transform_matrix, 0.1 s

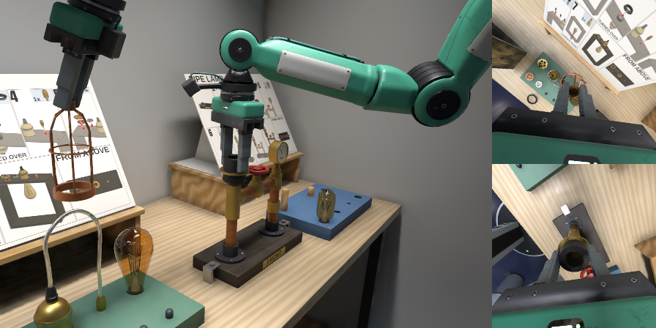R 431 117 231, 0 0 -100, 100 5 0, 46. L 407 407 359, 20 28 -94, 81 -58 0, 17. Base. Camera -176 481 427, 81 -52 -27, -53 -85 5
right matrix: -0.054 0.999 -0.002 0.431 0.999 0.054 -0.003 0.117 -0.003 -0.002 -1.000 0.231; gripper: 0.046
left matrix: 0.544 0.815 0.200 0.407 0.765 -0.580 0.280 0.407 0.344 0.000 -0.939 0.359; gripper: 0.017
base: 0.000 0.000 0.000

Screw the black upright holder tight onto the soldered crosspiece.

right matrix: -0.054 0.999 0.006 0.432 0.999 0.054 0.005 0.117 0.004 0.006 -1.000 0.232; gripper: 0.068
left gripper: 0.000
